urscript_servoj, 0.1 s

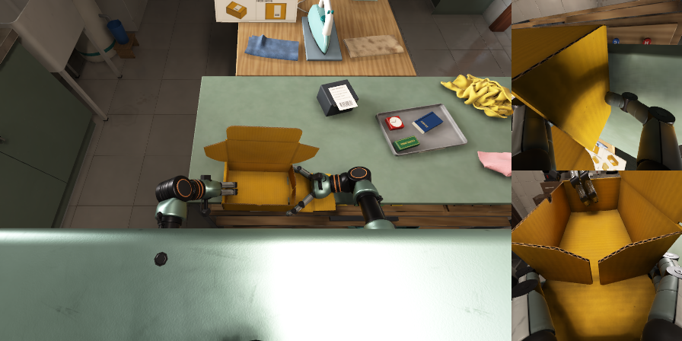R joints 1 11 63 80 -84 -26, 378 -111 870, 2 93 -38, 100 -2 0, 126, tips 0 -87 138, 12 84 141, -12 82 141. L joints -20 -6 106 26 -67 -107, 380 96 883, 34 -47 -81, 20 88 -43, 21, tips 0 19 130, 12 -21 130, -12 -18 131. Torso joints 889. Base. Head 0 66. Camera 111 -1 1627, 41 0 -91, 0 -100 0
servoj([0.0109, 0.1837, 1.0979, 1.3972, -1.4658, -0.4478]) # right
rq_move(0) # right
set_thumb([0.000, -0.087, 0.138]) # right
set_index([0.012, 0.084, 0.141]) # right
set_middle([-0.012, 0.082, 0.141]) # right
servoj([-0.3570, -0.1113, 1.8453, 0.4521, -1.1646, -1.8650]) # left
rq_move(212) # left
set_thumb([0.000, 0.019, 0.130]) # left
set_index([0.012, -0.021, 0.130]) # left
set_middle([-0.012, -0.018, 0.131]) # left
set_torso([0.889])
set_base([0.000, 0.000, 0.0000])
set_head([0.0017, 1.1504])

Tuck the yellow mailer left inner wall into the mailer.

servoj([0.0130, 0.1766, 1.0948, 1.3911, -1.4647, -0.4474]) # right
set_thumb([0.000, -0.085, 0.140]) # right
set_index([0.012, 0.082, 0.142]) # right
set_middle([-0.012, 0.082, 0.142]) # right
servoj([-0.3547, -0.0790, 1.9084, 0.4991, -1.2348, -1.8293]) # left
rq_move(192) # left
set_thumb([0.000, 0.025, 0.129]) # left
set_index([0.012, -0.024, 0.130]) # left
set_middle([-0.012, -0.023, 0.131]) # left
set_base([0.000, 0.000, -0.0003])
set_head([0.0045, 1.1497])
